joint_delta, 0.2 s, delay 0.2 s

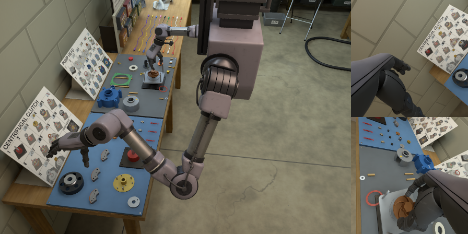R joints -2 54 84 77 -68 -56, 396 -544 142, -11 -11 -99, 69 71 -16, 32, tips 15 13 125, 23 76 126, 5 44 74, -11 40 66, -27 38 60. L joints 12 34 126 25 -82 1, 522 386 388, 26 20 -94, -95 24 -21, 96, tips 15 12 123, 26 -105 124, 5 -106 125, -16 -106 122, -40 -102 103. Torso joints 718. Base. Camera 83 973 1213, 9 -71 -70, -99 -13 0

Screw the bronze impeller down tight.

R735400187494304083481t500511499i499489498m500499499r500501499l500500500 L499501500501501501500 B500500500
